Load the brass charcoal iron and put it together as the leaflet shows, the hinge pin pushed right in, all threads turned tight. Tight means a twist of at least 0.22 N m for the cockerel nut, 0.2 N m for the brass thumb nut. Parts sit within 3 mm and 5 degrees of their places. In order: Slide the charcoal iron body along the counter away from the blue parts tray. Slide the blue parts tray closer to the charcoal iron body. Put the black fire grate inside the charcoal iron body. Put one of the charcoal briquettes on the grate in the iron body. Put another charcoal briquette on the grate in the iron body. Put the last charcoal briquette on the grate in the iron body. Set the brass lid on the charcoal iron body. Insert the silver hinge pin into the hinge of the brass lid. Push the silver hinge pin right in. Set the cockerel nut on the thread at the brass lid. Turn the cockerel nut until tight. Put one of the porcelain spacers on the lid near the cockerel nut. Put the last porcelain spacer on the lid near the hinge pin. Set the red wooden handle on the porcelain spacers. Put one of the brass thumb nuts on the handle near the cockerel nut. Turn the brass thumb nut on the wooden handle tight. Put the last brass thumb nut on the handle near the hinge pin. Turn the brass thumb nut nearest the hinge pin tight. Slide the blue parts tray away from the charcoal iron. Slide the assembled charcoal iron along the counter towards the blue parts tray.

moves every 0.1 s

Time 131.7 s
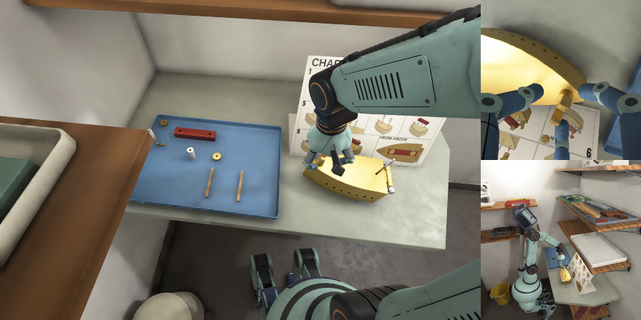C559 R556620322525597502416520551048t500469647i527516646m472518647e550506253 E493559

R500489499
R500494500m504495499
Rm503495498
hold
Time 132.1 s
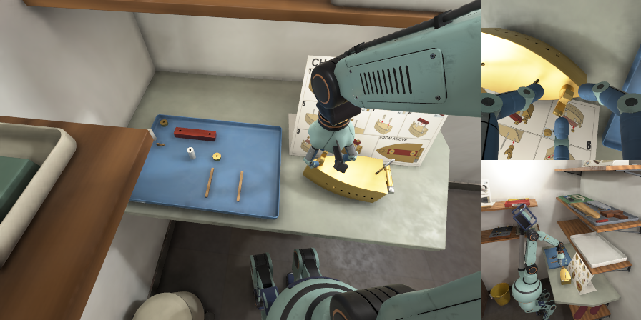C559 R555617322525597502416520551045t500469647i527516646m475515646e550506251 E493559

Rm502496499
R500500501
R493500506m501497500
R486500511m500498500
R482500514m498501500
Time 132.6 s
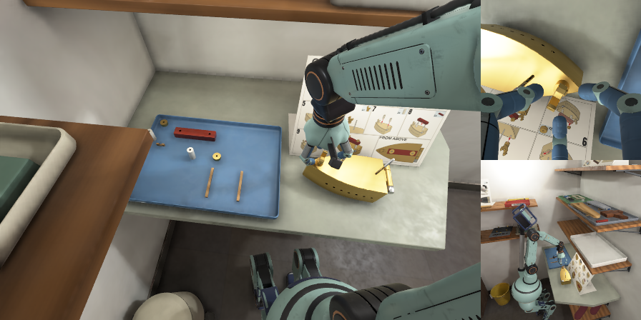C559 R553617324525597502416520551044t500469647i527516646m476512646e550506254 E493559

R482499514m498503501
R483499513m498503501
R484501513
R490506508
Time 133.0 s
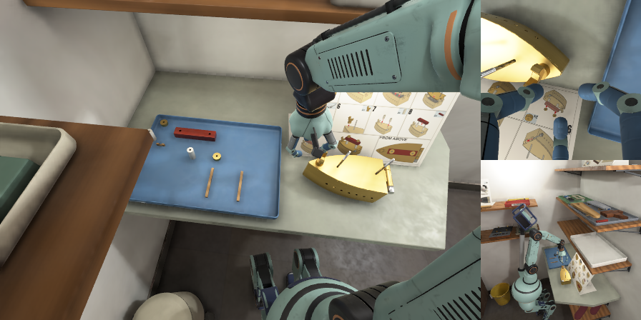C559 R546617330525597502416521551046t500469647i527516646m474515647e548508260 E493559

R496510503
R500511500
R502510500
R507506502
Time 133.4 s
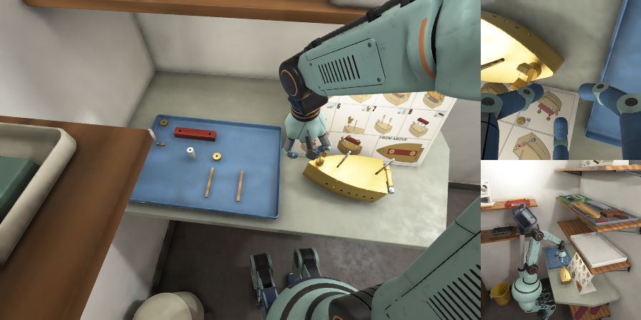C559 R544621331525597502416520551046t500469647i527516646m473515647e547509263 E493559

R512502504
R514500504
R513499502
R513500499
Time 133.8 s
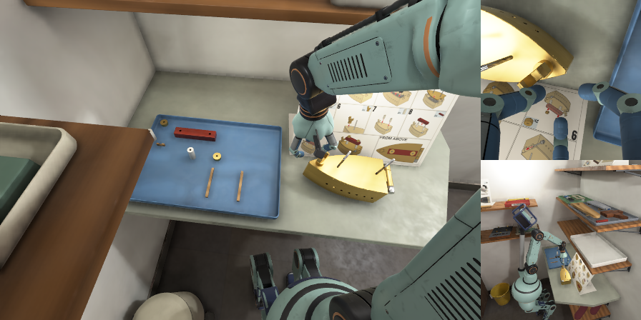C559 R549622333525597502416520551044t500472646i527516646m473515647e548509263 E493559

R513500495t500496501
R510500491
R507501489t500494501
R504501487t500495501
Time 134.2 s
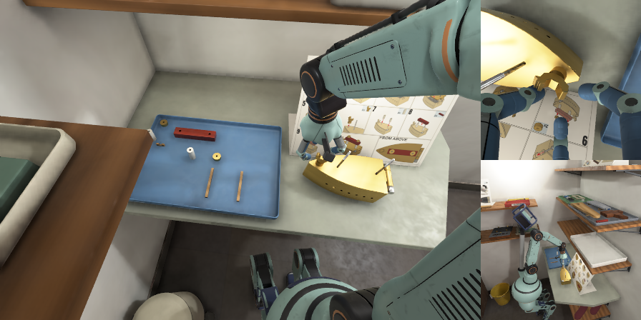C559 R554622330525597502416520551045t500470646i527516646m473515647e549508261 E493559

R500500486t500496501
R496500487
R492500490
R490500493t500501500
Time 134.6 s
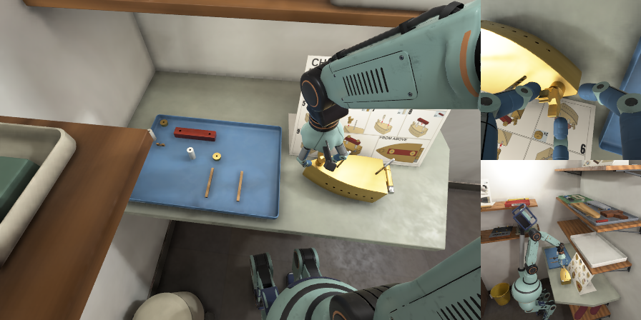C559 R553622325525597502416520551048t500466647i527516646m473515647e549507257 E493559

R488500495t500502500
R487500499t500503500
R488500504t500504499
R490500508t500505499
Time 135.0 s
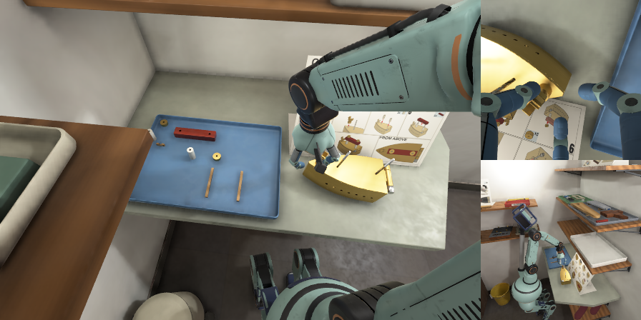C559 R547622324525597502416521551049t500465648i527516646m473515647e549507257 E493559

R492500510t500506498
R495500512
R499500513t500506498
R503500513t500505499
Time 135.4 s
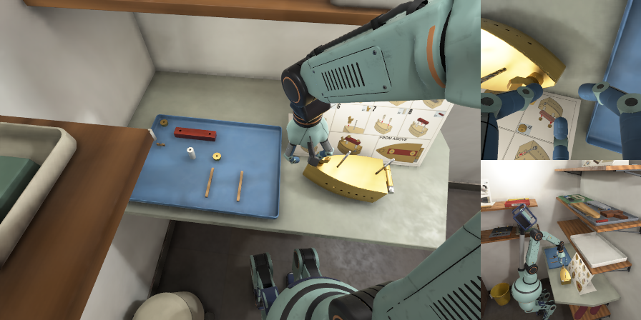C559 R545622329525597502417521551046t500469646i527516646m473515647e548508262 E493559

R507500512t500504499
R510500509
R512500506t500499500
R513500502t500497501
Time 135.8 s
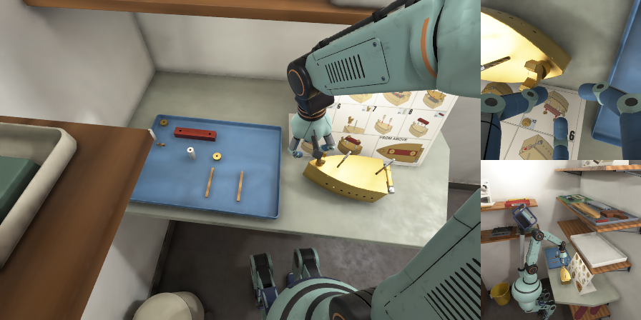C559 R548622333525597502417520551042t500475645i527516646m473515647e548509264 E493559

R513500498t500495502
R512500493t500493502
R510501490t500492503
R507501488t500492502
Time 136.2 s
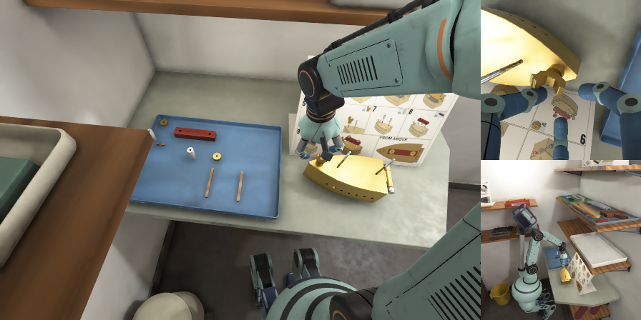C559 R553622331525597502416520551044t500472646i527516646m473515647e549508261 E493559

R504501487t500493502
R499500487
R495500487
R492500490
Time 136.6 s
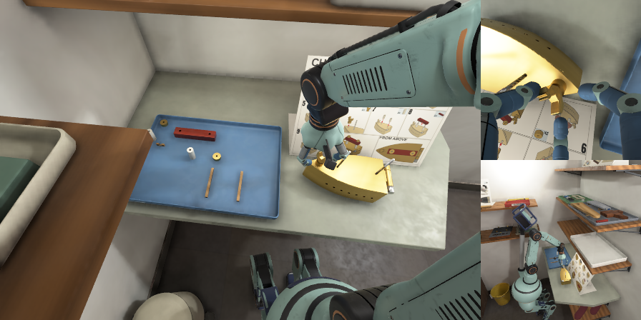C559 R553622326525597502416520551048t500466648i527516646m473515647e549507257 E493559

R490500493t500501499
R491500496t500503499
R493500498t500504499
Rt500505499
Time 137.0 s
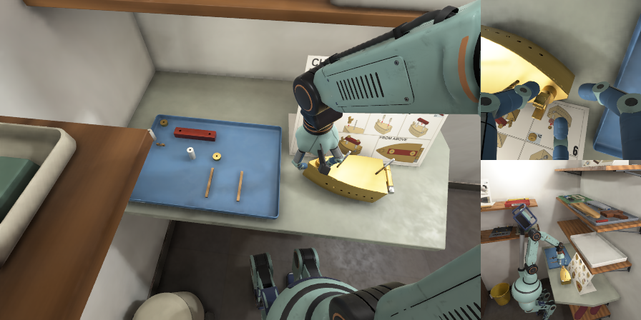C559 R549622323525597502416520551049t500464648i527516646m473515647e549507256 E493559

Rt500506499
R499500501t500506498
Rt500506498
hold
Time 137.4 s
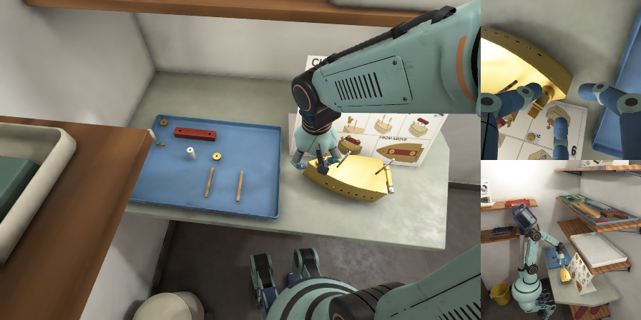C559 R549622323525597502416520551047t500468647i527516646m473515647e549507257 E493559

Rt500505499
hold
hold
Rt500504499
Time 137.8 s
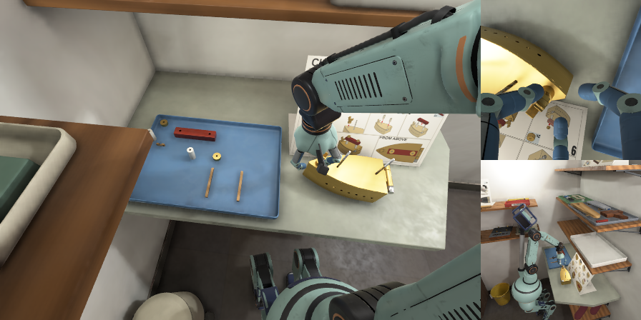C559 R549622323525597502416520551046t500469646i527516646m473515647e549507257 E493559

hold
Rt500503499
hold
R500496500
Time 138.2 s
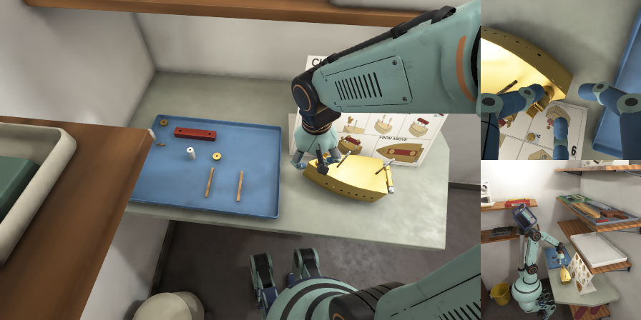C559 R549622323525597502416520551045t500470646i527516646m473515647e549507257 E493559

R500491500
R500488501
R500488501t500502500
R500493500t500501500
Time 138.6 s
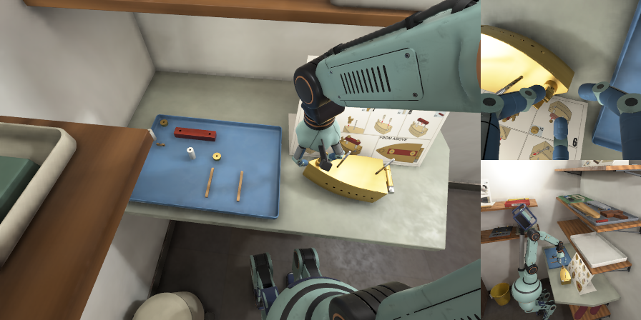C559 R549618324525597502416520551044t500472646i527516646m473515647e550506254 E493559

Rt500498501
Rt500497500
hold
Rt500498500
R497500506
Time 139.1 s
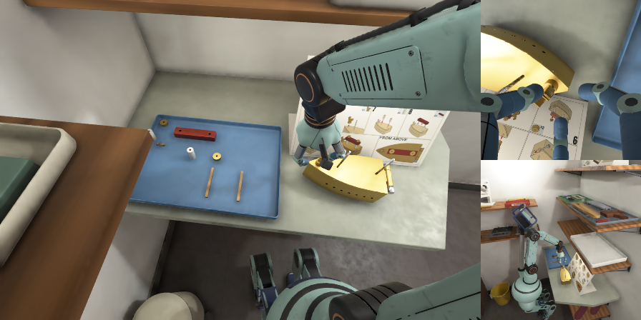C559 R549617324525597502416520551046t500469646i527516646m473515647e550506253 E493559

R494500515
R492500521
R491500522
R494504515
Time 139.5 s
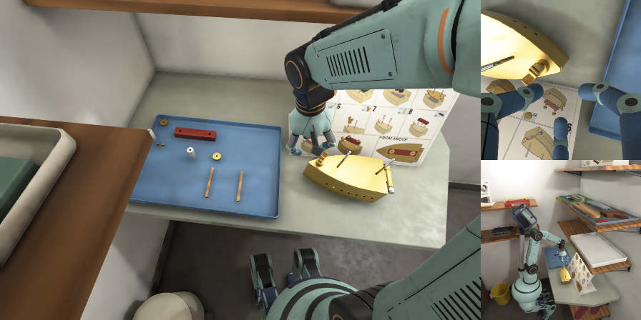C559 R545617332525597502416521551046t500469646i527516646m473515647e548508260 E493559

R498509506
R500511500
R501511499
R505507500
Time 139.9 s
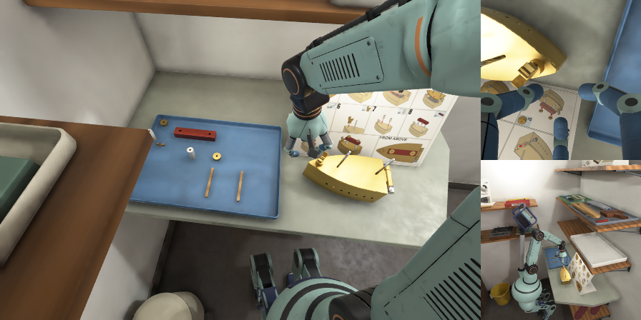C559 R546622333525597502416521551046t500469646i527516646m473515647e547509264 E493559

R511502501
R515500500
R514499498
R512500495
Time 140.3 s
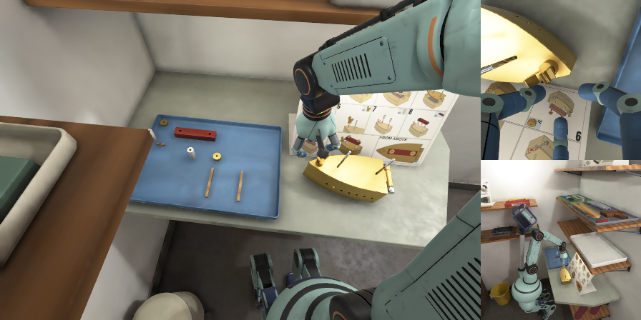C559 R551622333524597502416520551044t500472645i527516646m473515647e548509263 E493559

R511501492
R508501490t500495502
R505501488t500494502
R501500487t500493502
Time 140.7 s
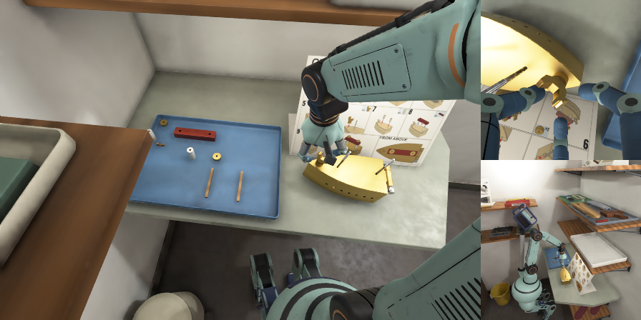C559 R554622328525597502416520551045t500470646i527516646m473515647e549508260 E493559

R497500487t500494502
R493500489
R490500492
R490500494t500501500
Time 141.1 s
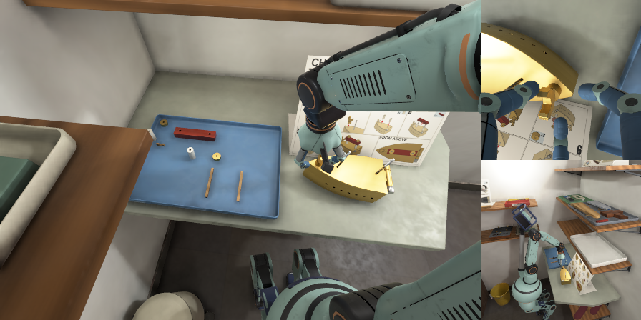C559 R551622324525597502416520551050t500464648i527516646m473515647e549507257 E493559

R491500497t500504499
Rt500506498
R497500501t500507498
Rt500508498
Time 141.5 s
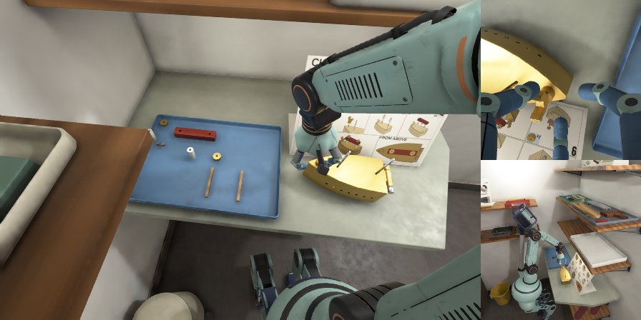C559 R549622323525597502417520551049t500465648i527516646m473515647e549507256 E493559

Rt500508498
Ri499499500m501499500
R503500503500499503500t500506498i497498499m504498499
R507501503500499507500t500510497i491495497m510494496
R511501504500500511500t500516495i482490493m518490492
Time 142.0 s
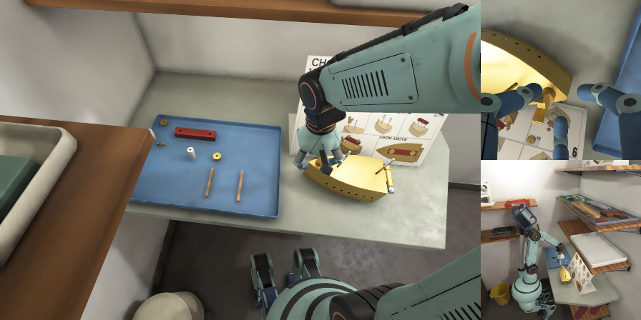C559 R550622323520598501416517551042t500468646i524514645m477513646e550507256 E493559

R515502505499499514500t500523491i474485487m526485486
R514503506499499512500t500523490i477487487m522487487
R511503507500499510500t500518493i488493494m511492494
R507502504501499506500t500516494i491496496m510489494
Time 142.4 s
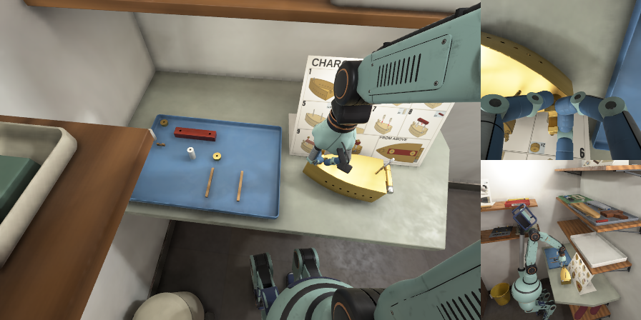C559 R554623323504600499414504551005t500482642i504500635m496508638e550507256 E493559

Rt500514494i492498497m510487493
R503501504500507501500t500515494i489496495m513484490
R502501504500517501500t500516493i488495494m515483488
R503501503501523501500t500519492i485494493m516481487
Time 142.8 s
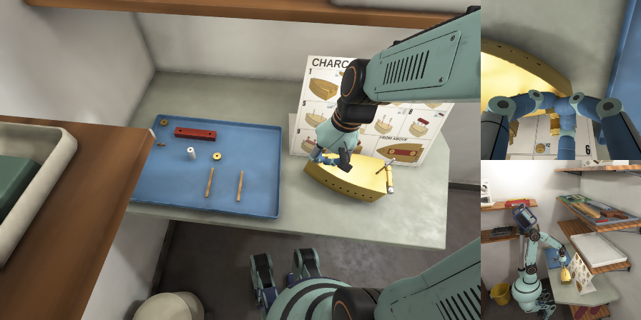C559 R555623324500600500420500560002t500486643i503499636m500510639e550507256 E493559

R503501502501524500500t500520491i484494492m515480486
R503501503500525500500t500520489i484493490m514477485
R504502503500525501500t500521488i483492488m514475483
R505502502500525501500i482492487m514474483
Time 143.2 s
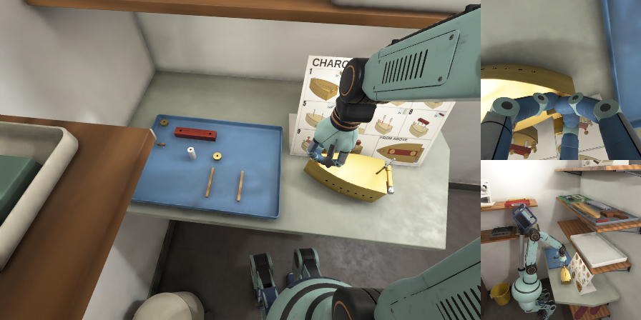C559 R555623324500600500447500585002t500489644i502499639m504513640e551507256 E493559

R505502502500525501500m513477485
R506503501500525501500
R507503501501525501500m511476485
R507503500501525500500i482491486
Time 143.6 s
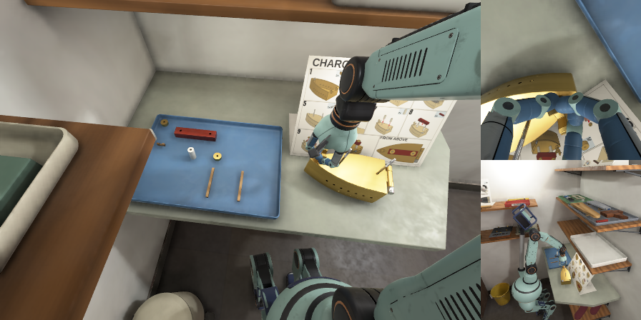C559 R555623325500600500481500598004t500490644i502499640m509515639e551507256 E493559

R506503500500525500500
R506503499500525501500
R506503499500525501500
R505503498500526501500
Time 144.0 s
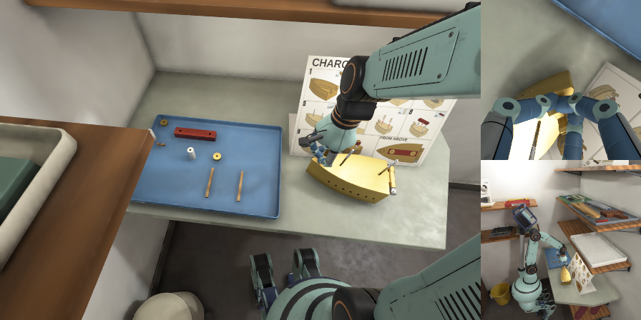C559 R555623325500600500512500599004t500490644i502499640m509515639e551507257 E493559

R505503498500525501500
R505503497500518500500
R504503497500508500500
Rt500520488
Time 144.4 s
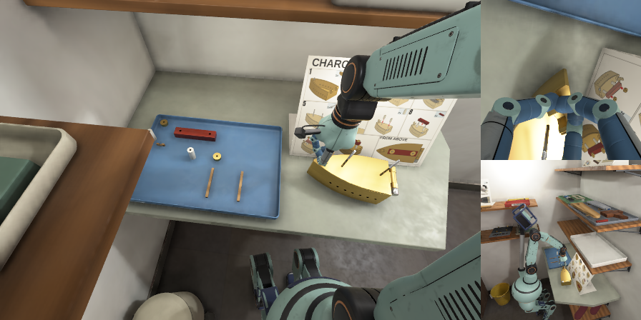C559 R555623326500600500540500592004t500490644i502499640m509514639e551507257 E493559

hold
Ri481492486
hold
Rm510476485
Rt500520488i482492485
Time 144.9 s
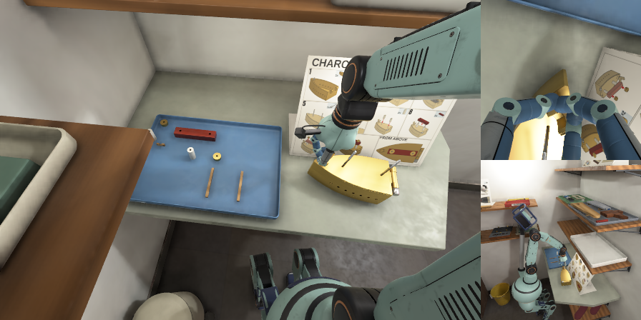C559 R555623325500600500541500591003t500491644i502498641m508514639e550507257 E493559

hold
Rt500520488i481492484
hold
Rt500512494i488495491m509488491
Rt500502499i498499499m501497499
Rt500498500i502501500m498501500
Rt500496500i503502500m496501500
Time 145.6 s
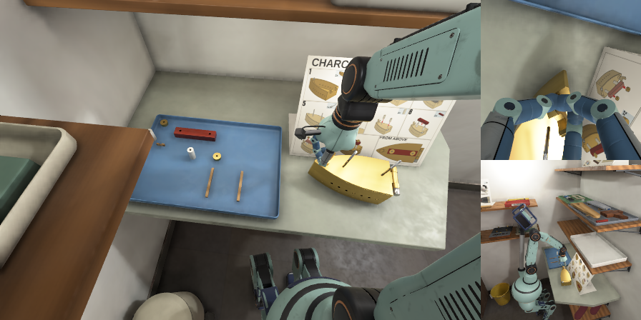C559 R555623325500600500541500591005t500491644i503497641m509515640e550507257 E493559

Rt500491501i509507501m487504502
Rt500480502i517513504m470506505
Rt500485502i518514505m461503507
Rt500490502i514511504m457503508
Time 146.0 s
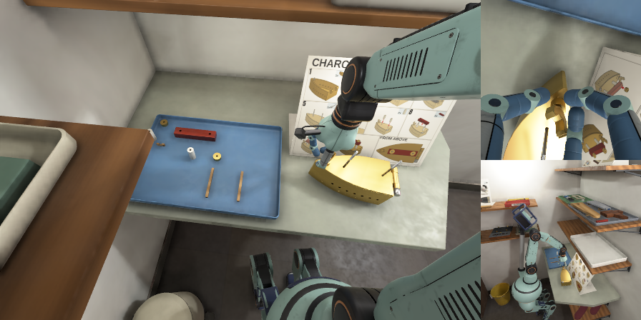C559 R555623326500600500541500591028t500474645i517507644m496521640e551507257 E493559

Rt500497501i508507502m462500505
Rm469497504
R502501497500499500500i502502501m477493502
R502499499500494500500m498492501
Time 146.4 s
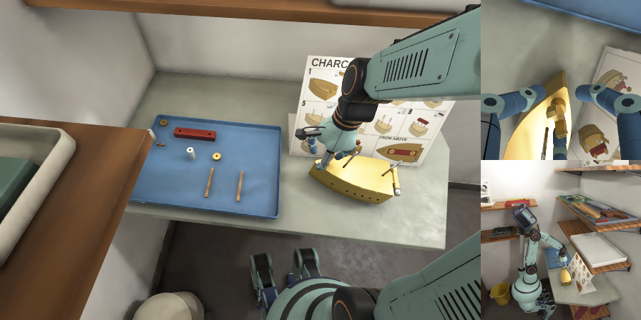C559 R556623325500600500540500592053t500471646i524514646m458521646e550507257 E493559

R503500501500487500500m513494500
R505500501500480500500m518496500
R506499500500475500500
R506499500500473500500m508499500
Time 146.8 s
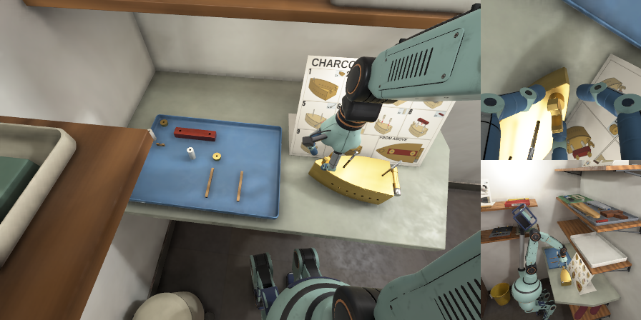C559 R558623325500600500512500599044t500471646i525514647m471515646e550507257 E493559

R505500501500472500500
R503500501500472500500
R502500501500472499500i499499500
R501501500500472499500t500506498i492495497m507496497
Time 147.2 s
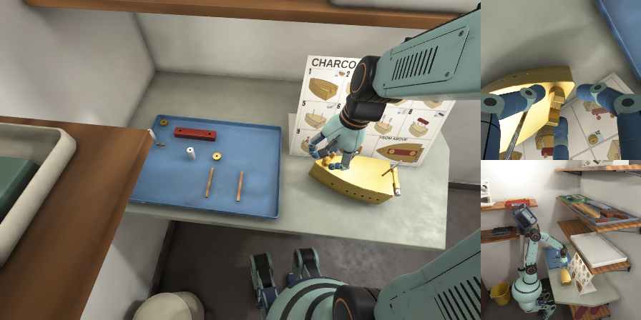C559 R559623325500600500470500595042t500471646i525514647m474515647e550507257 E493559

R499501500500473500500t500501500i497499499m502499499
R499501501500475500500t500508498i490495496m510494497
R499501501500477500500t500499501i500500501m499500501
R499501500500483500500t500505498i494496498m506497498
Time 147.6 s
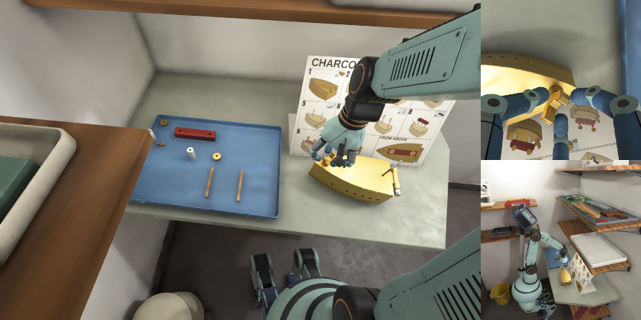C559 R559624326500600500439500579029t500476645i518511644m480511645e551507258 E493559

R500500500500489500500t500502501i500500502m500500502
R500500500
Rt500501502i504502502m500500502
Rt500503501m503499501
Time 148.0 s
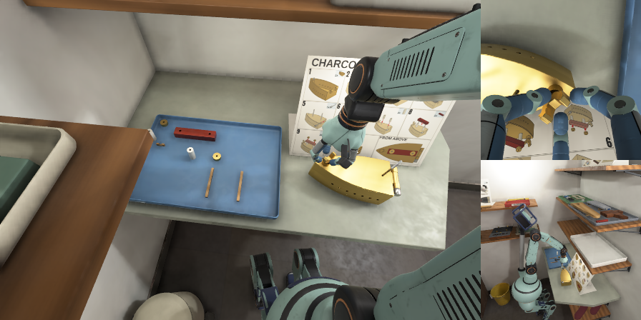C559 R559624326500600500428500570027t500479646i518510646m481511646e551507258 E493559

Rt500504500m504498500
Rt500505500m504498500
Rt500499500m504497500
Rt500499500m504497500
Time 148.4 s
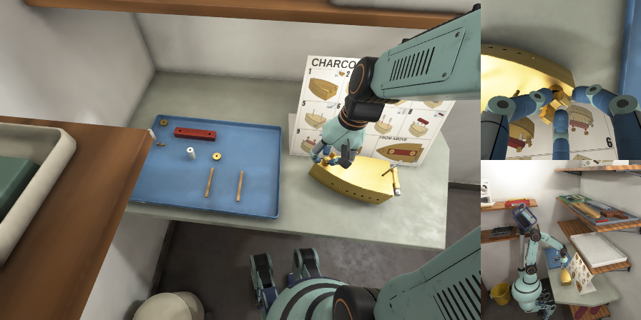C559 R559624326500600500428500570024t500481647i521512647m485509647e550507258 E493559

Rm504497500
Rm504497500
Rm504498500
Rm505498500
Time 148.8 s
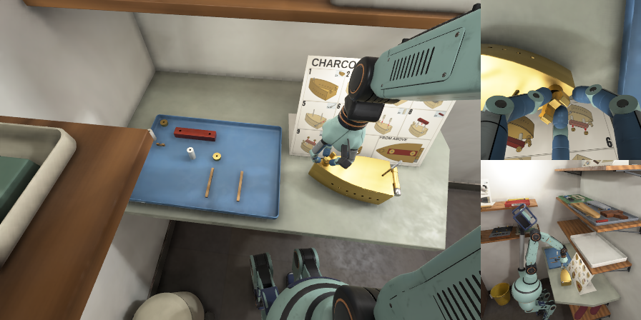C559 R559624326500600500428500570022t500479647i521512647m489506647e550507258 E493559

Rm505498500
Rm505497500
Rt500503499i497499499m503498498
Rt500513494i485492493m514491490
